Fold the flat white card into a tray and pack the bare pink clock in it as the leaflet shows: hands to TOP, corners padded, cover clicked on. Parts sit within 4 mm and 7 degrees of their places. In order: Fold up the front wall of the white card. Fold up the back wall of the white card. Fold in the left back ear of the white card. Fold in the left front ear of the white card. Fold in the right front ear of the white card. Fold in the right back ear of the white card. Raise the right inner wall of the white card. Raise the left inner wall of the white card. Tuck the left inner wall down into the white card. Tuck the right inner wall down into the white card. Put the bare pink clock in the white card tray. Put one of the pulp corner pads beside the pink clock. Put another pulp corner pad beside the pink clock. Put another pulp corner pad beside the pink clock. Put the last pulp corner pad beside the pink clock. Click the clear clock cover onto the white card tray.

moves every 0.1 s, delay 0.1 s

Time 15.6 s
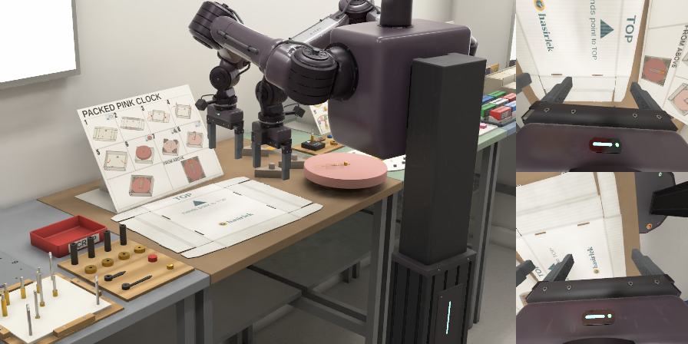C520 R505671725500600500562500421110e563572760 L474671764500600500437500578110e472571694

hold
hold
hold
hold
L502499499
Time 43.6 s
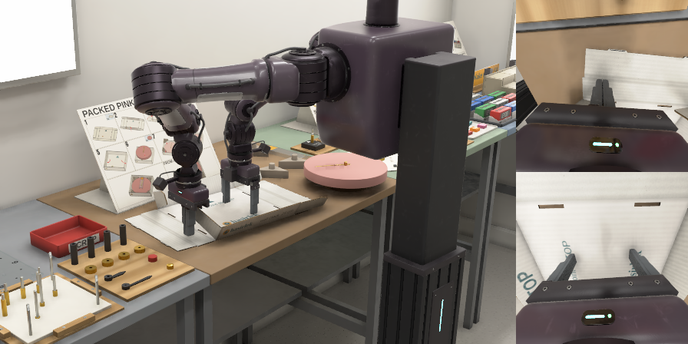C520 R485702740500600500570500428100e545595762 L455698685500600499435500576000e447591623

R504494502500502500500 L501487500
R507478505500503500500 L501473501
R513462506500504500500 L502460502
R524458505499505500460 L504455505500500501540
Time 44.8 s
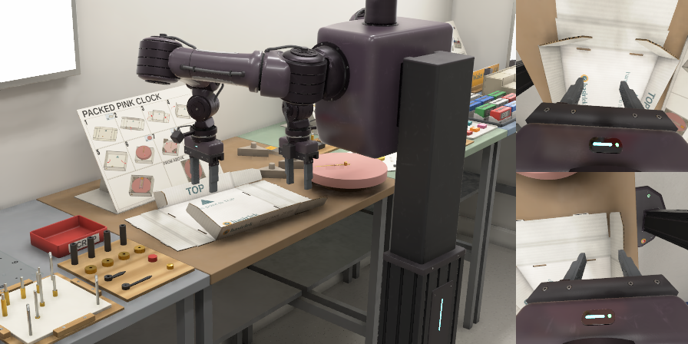C520 R528686740505600495565493424056e575584784 L463679718500600500435500576074e446582649

R534500479495500495460 L505527515
R519501477495500495465 L501525504
R507504484 L499518499e500515503
R502507493 L499511498
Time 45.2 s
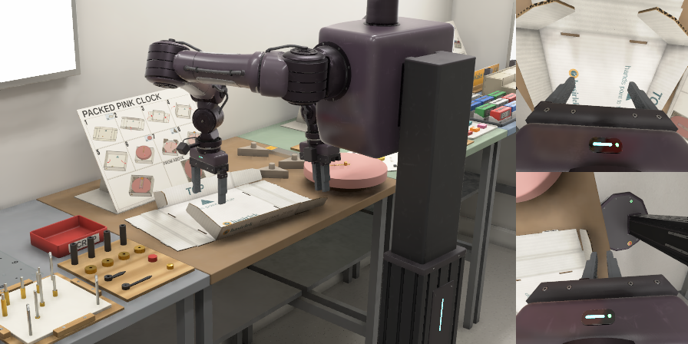C520 R541686731511599487564483425009e581586786 L465690724500600499435501576100e448587660

hold
L501500499
hold
hold
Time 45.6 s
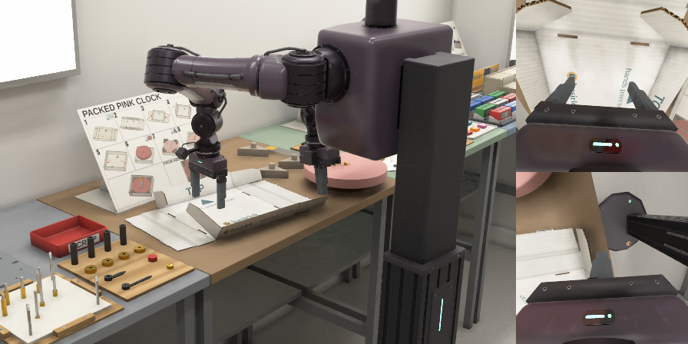C520 R541688731511599487564483425000e580588786 L464692724500600499435501576100e448589660

hold
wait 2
R501509499 L501508500
R500518499 L501517499501501500500
R500523498499500500500e491511496 L500521499
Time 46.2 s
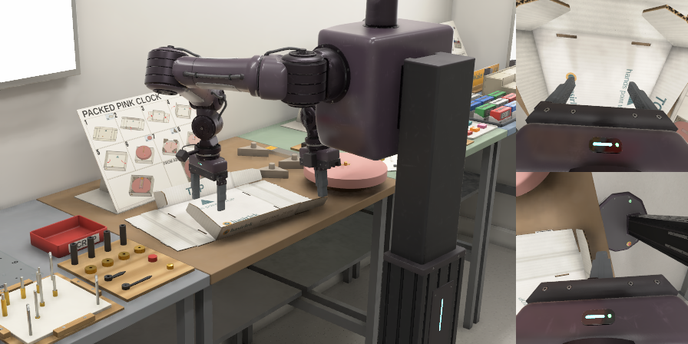C520 R541691731511599487564483425000e580589786 L464695724500600499435500576100e448590660

R498522500e492510496 L499521499
R497515508501500501500 L501520499
R495507518503500503500 L501517499
R491503522505500505500 L502512499
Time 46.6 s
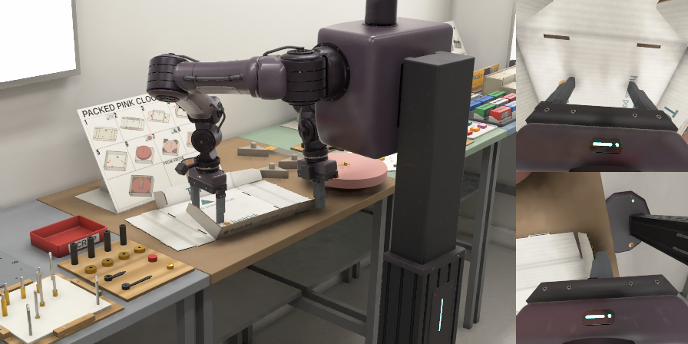C520 R540699733510599488564484425000e578593785 L464702724500600500436500576099e449594662

R484503525507500505500
R471505528507500505500
R460505526507500505500
R453504512e469501487
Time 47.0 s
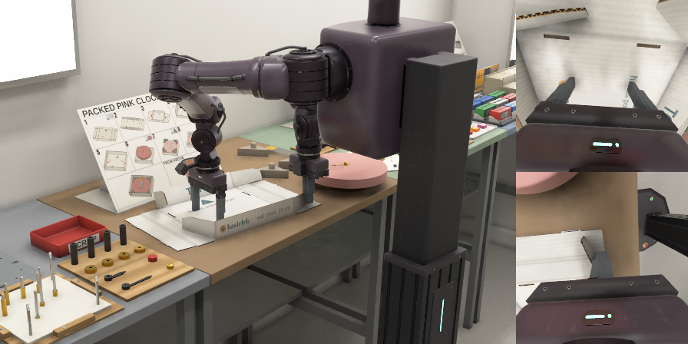C520 R530699743502600497565497424000e578591785 L464702724500600500436500576099e449595663

R452503498e464503483
R456502483e461506478
R461503471500501501500e463509476
R515497509500500499500e515496509 L500500500
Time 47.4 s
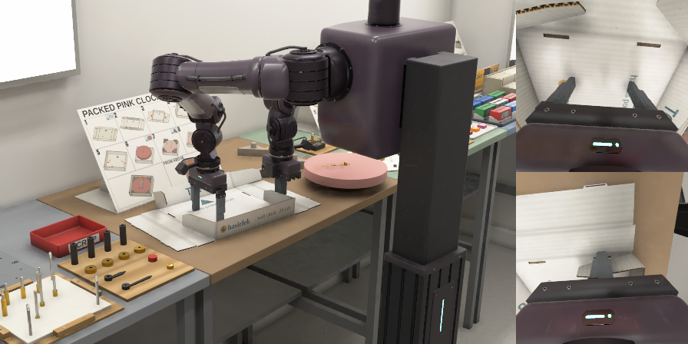C520 R511700740500600499565499424000e564593779 L464702724500600500436500576099e449595663

hold
hold
hold
hold
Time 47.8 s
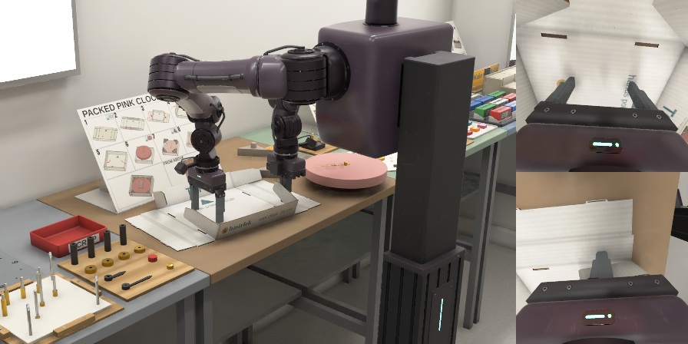C520 R517699745501600499565499424000e568592781 L463702725500600500436500576100e449594662

hold
L501507496
L502512494
R498501499501500501500 L502513494
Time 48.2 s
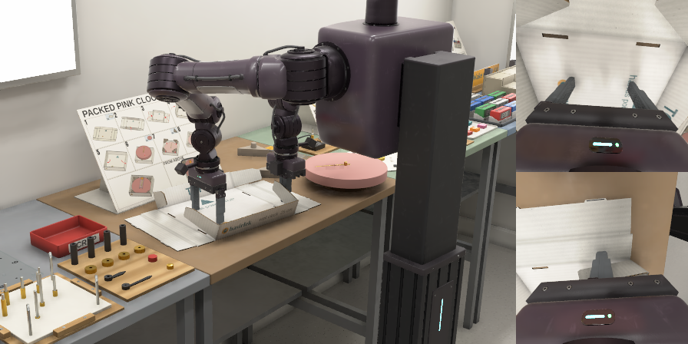C520 R517699744501600499565499424000e568592781 L464702724500600500436500577100e449594662

R491502496
R480501484
R472500472
R476499466 L502513493
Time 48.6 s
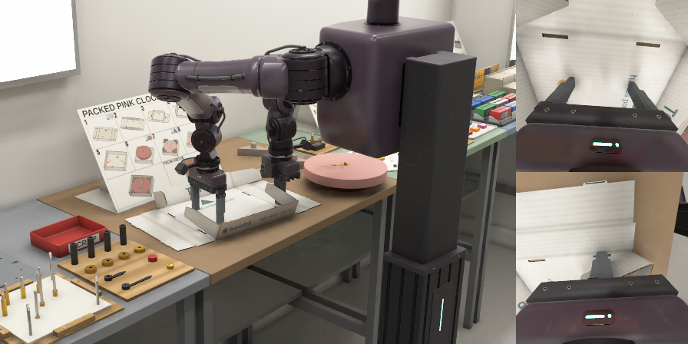C520 R511700739500600500565500424000e563593778 L464702724500600500436500577100e449595662

R486499466
R494499475e485503487
R499499488e493500494
R504501512e506496506
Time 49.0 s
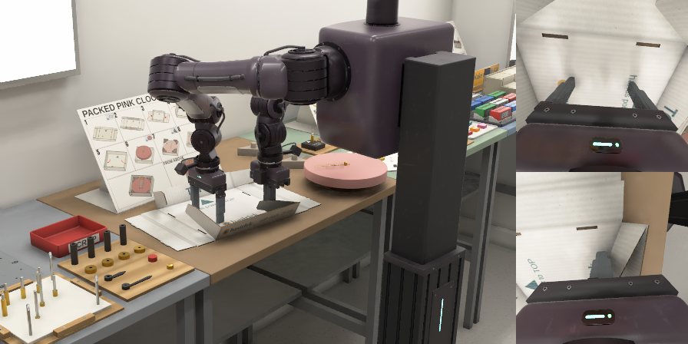C520 R505699727500600501565500424000e554596770 L464702724500600501436500577100e449595662

R510501533
R521500541
R534500537
R542497524
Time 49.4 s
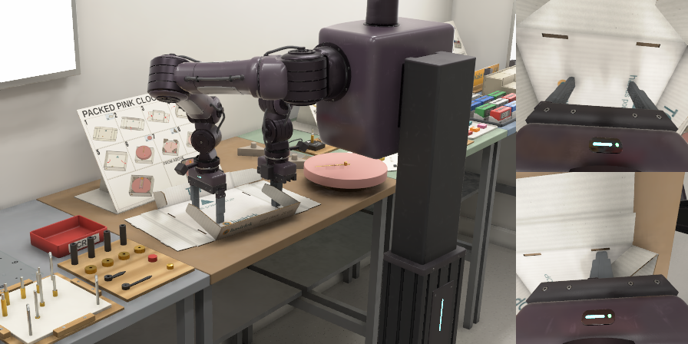C520 R510700738500600500565500424000e561594776 L464702724500600501436500577100e449595662

R541493514e535491518
R524487521e528485513
R504482534
R486484539
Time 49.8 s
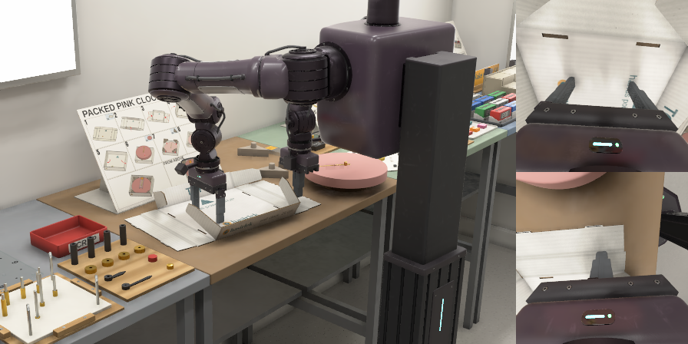C520 R525696751500600500565500424000e577589785 L464702724500600500436500577100e449595662

R474488537
R468490536
R467490535e484494494
R468490535e481494492
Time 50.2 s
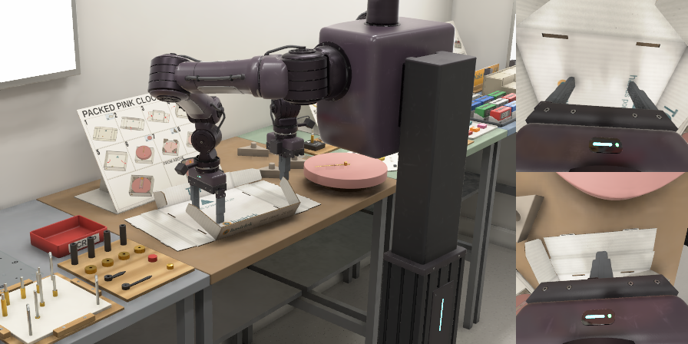C520 R514691768500600500565500424000e577585785 L464702724500600500436500577100e449595662

R468491535e478497490
R467492534502500501500e477500489
R467493533504500503500e477501488
R467496531506500505500
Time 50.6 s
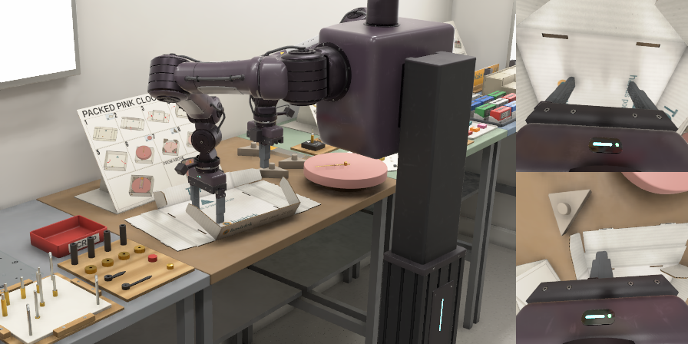C520 R500687783499600502565502424000e568584781 L464702724500600500436500577100e449595662

R467498527508500507500
R471499521508500507500
R478499515507500505500
R489500508504500503500
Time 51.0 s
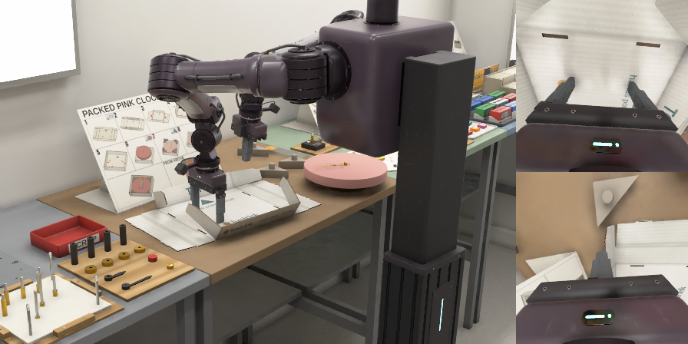C520 R487686795490599512565515425000e561585777 L464702724500600500436500577100e449594662

hold
hold
hold
hold
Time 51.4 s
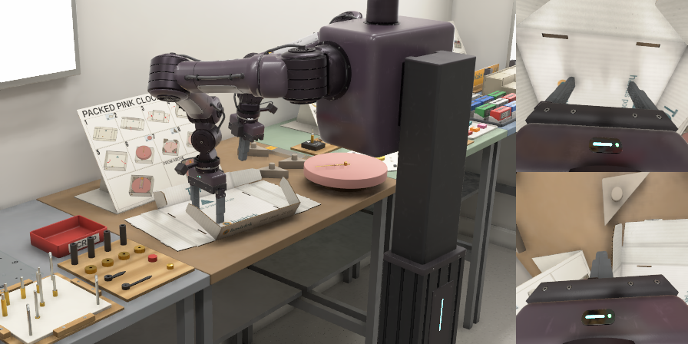C520 R485686796489598514564518425000e560586776 L464702724500600500436500577100e449594662

hold
R499500499
hold
hold
R500500499
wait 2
R500510499
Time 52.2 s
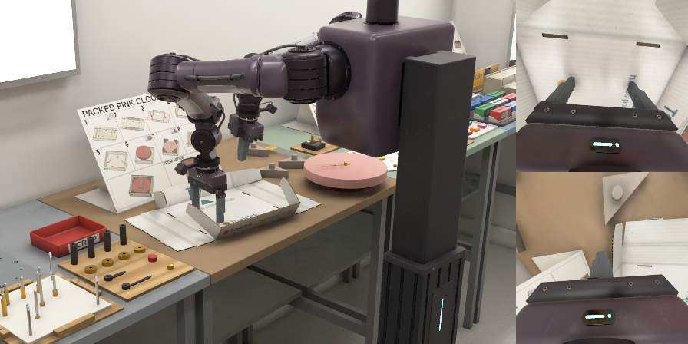C520 R485686796489598514564518426000e560586776 L464702724500600501436500577100e449594662

R500521499
R501526499
R503525498
R516519488496500496500
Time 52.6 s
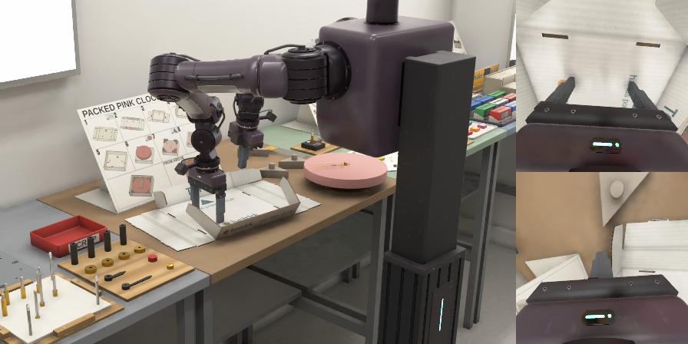C520 R485694796489598514564518425000e558591775 L464702724500600501436500577100e449594662

R527510476492500493500e504502504
R527504463491500493500e506497505
R522504454493500493500e503499501
R506503451496500495500
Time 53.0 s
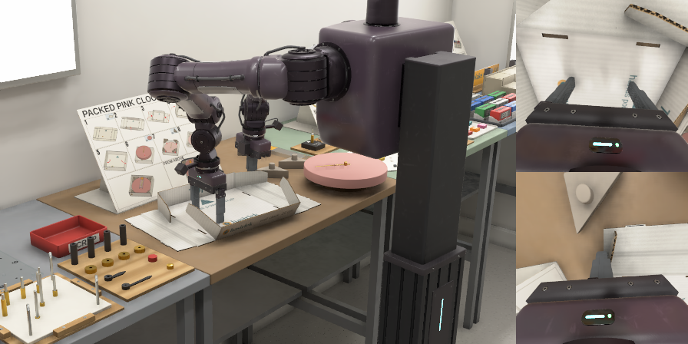C520 R493699786496600505565506424000e560592776 L464702724500600501436500577100e449595662

R490502452498500498500
R476502458
R467502466
R463500480
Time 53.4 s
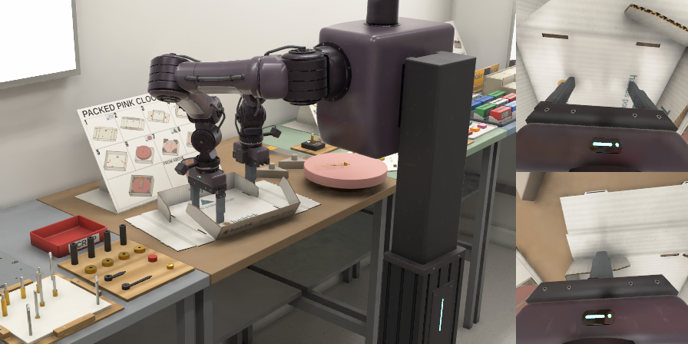C520 R490700767500600500565500424000e555594772 L464702724500600500436500577100e449595662

R465499490
R475499497
R488499500
R513501502
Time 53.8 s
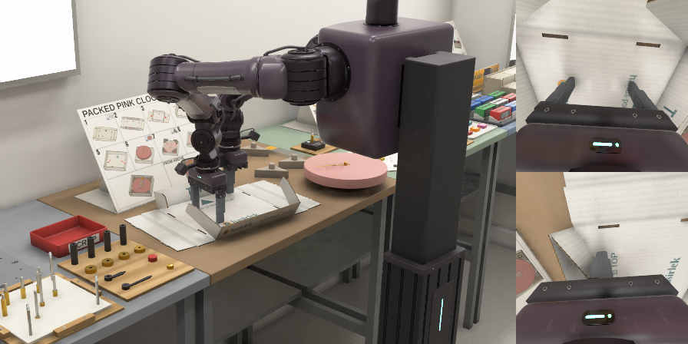C520 R477700761500600500565500424000e543597758 L464702724500600501436500577100e449595662

R535501505e525491534
R544500516e532488538
R541499527
R530497537
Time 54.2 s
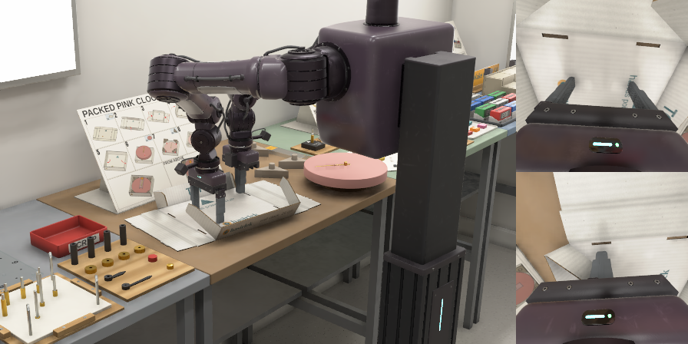C520 R487700765500600501565501424000e552594769 L464702724500600501436500577100e449595662

R518495539
R508496525
hold
R500499500
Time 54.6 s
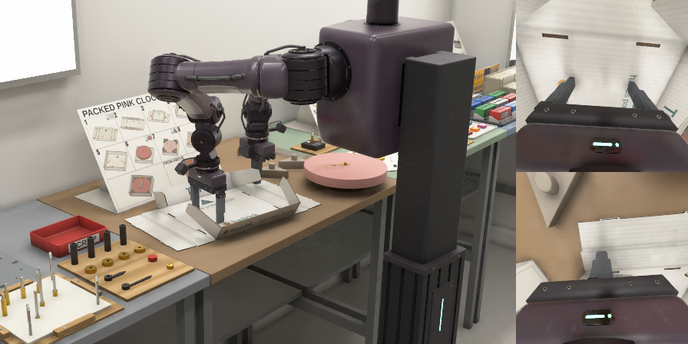C520 R496698779500600500565500424000e561592777 L464702724500600500436500577100e449594662

hold
hold
R505500498500489500500
R510499496500476500500
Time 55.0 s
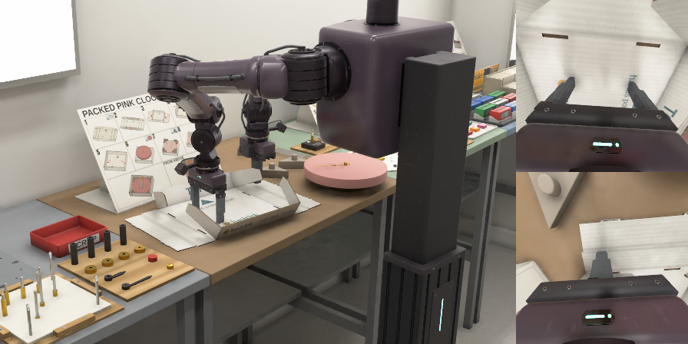C520 R496698779500600500565500424000e561592777 L464702724500600501436500577100e449594662

R514498495500467500500
R516499494500461499500e504484503 Le501507500
R517499494500458499500
R518498494500457500500e511491506
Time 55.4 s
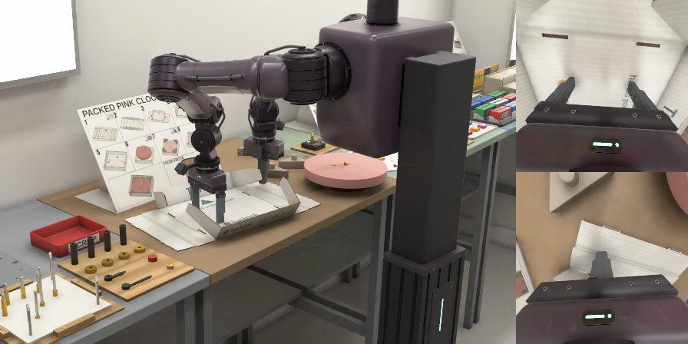C520 R502698777500600500593500462000e564586779 L464702724500600500436500577100e449595662

R523499495500457500500e518496510
R529500495500458499500e521497511
R534500496500460499500e527499513
R536502497500463500500e531503513
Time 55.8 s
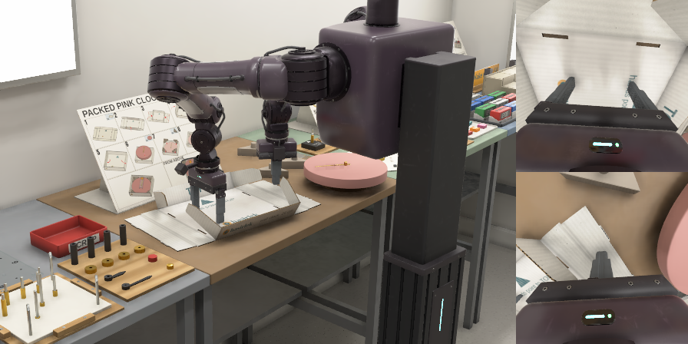C520 R512698775500600500597500526000e571583782 L464702724500600500436500577100e449595662

R528507498500473500500e524509509
R517511498500484500500
R506512498500492499500
R500511498e498512500 Le501507500
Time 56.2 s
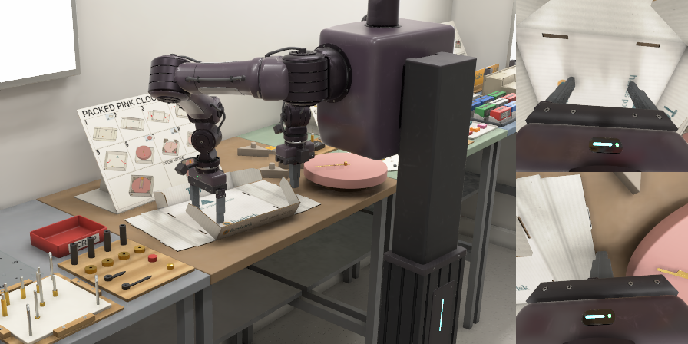C520 R524700774500600500578500563000e582585787 L464702724500600500436500577100e449595662

R496507496e497514500
R494502494e497509499 Le502505504
R492501492
R491501492
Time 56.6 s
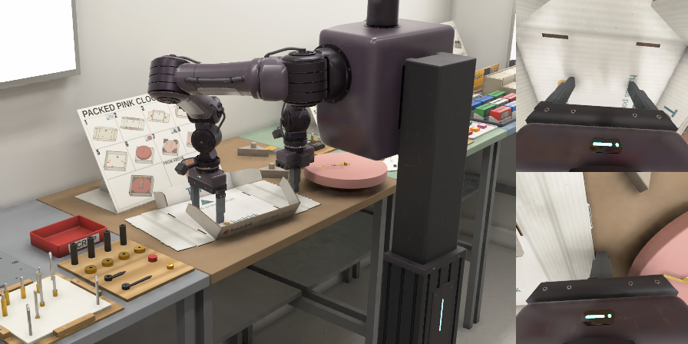C520 R524703774501600501576499565000e581589786 L464702724500600500436500577100e449595662

R491499492
R491495492
R490490491
R490486491
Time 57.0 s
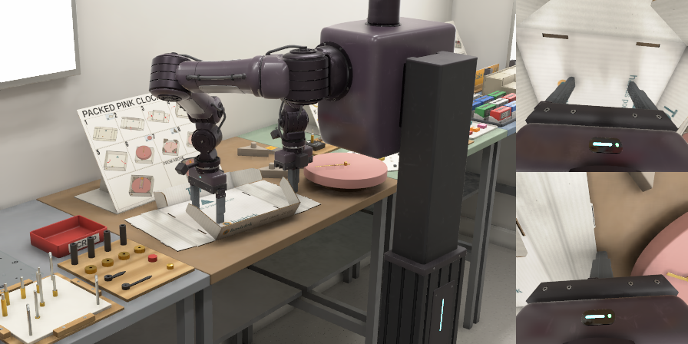C520 R523703773502600502576497565000e579590786 L464702724500600500436500577100e449594662

R501502501501500499500 L499500500
hold
hold
R501498499
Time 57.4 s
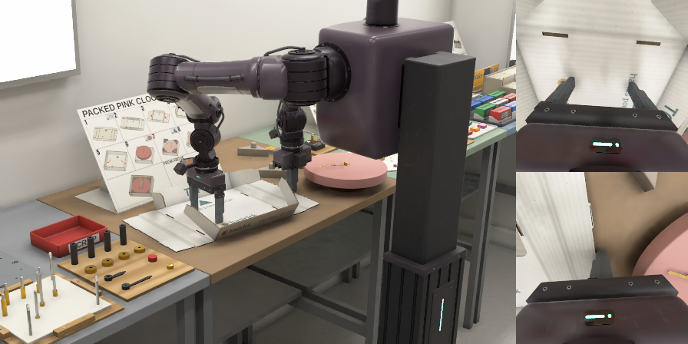C520 R523702772503600503576496565000e579590786 L463702723500600500436500576100e449594661

hold
L502501499
L503507499
R500500499499500501500 L505512499
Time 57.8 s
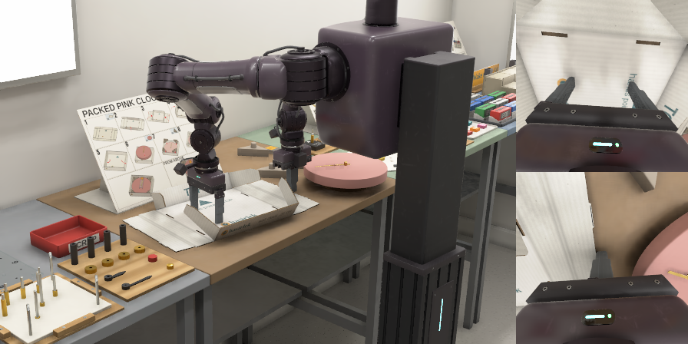C520 R523702772503600502576496565000e579589786 L463702723500600500436500576100e449594661

R498500497498500502500
R496498496497500503500 L505513498
R496493496
R496488496
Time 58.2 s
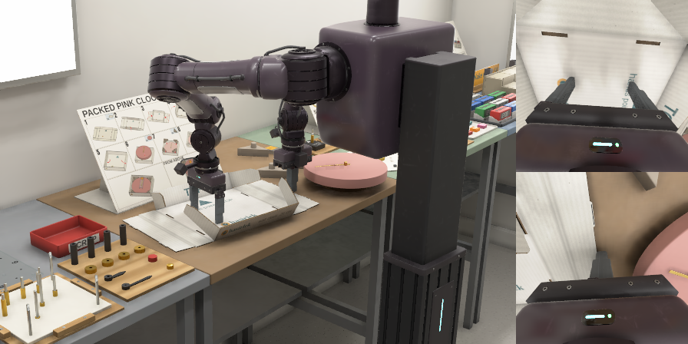C520 R522702772500600501576499565000e581589786 L463702723499600500436500576100e449595662

R495485495
R494483494
R492482493
R492483492
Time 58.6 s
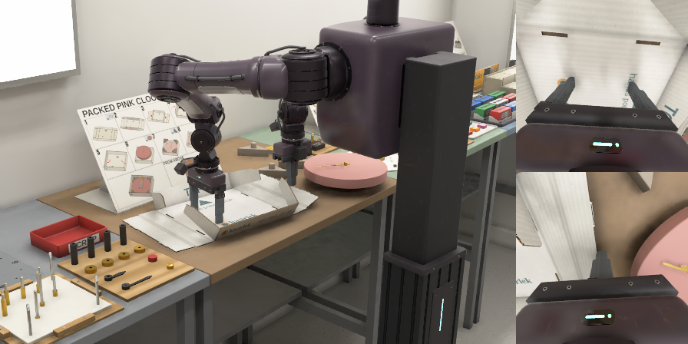C520 R522696771500600500576500565000e582586787 L463702723499600500436500577100e449595662

R491484492
R493489494
R504501503
R514513511
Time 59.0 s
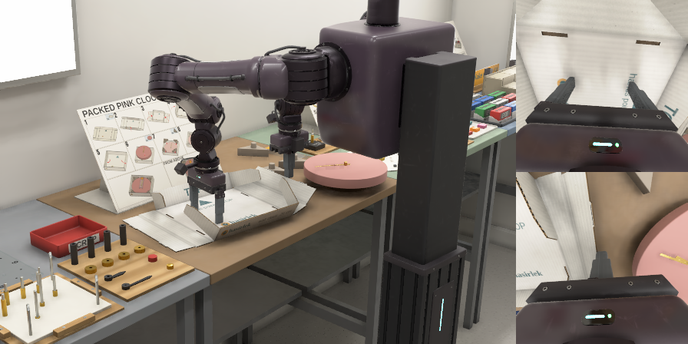C520 R519690769500600500576500565000e581584786 L463702723499600500436500577100e449595662

R517519514
R513521511
R506522505
R499521500e490511498
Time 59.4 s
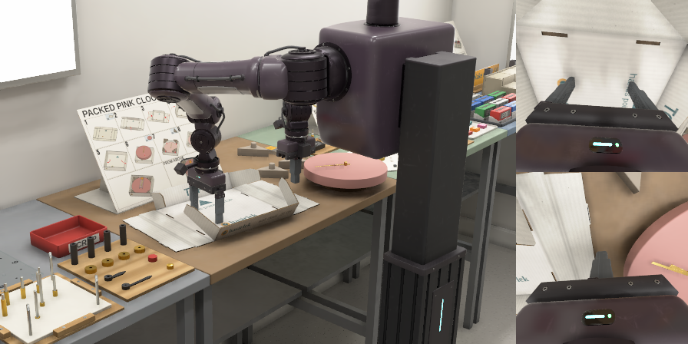C520 R525697774500600499576501565000e586587788 L463702723499600500436500576100e449595662

R493512494e486506497
R490501490
R491491492
R494485495
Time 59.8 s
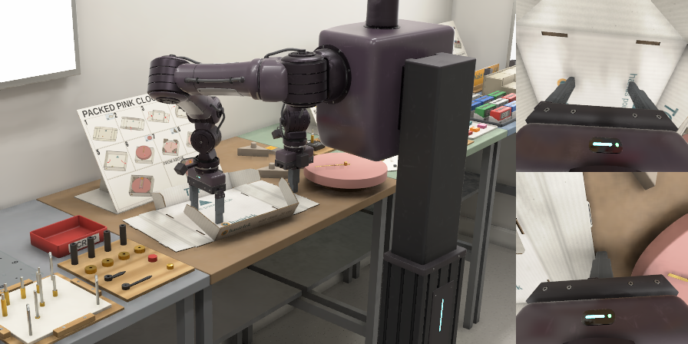C520 R523702772500600499576501565000e582590787 L463702723500600500436500576100e449595662

R491480493
R488477490
R484476486
R480476483
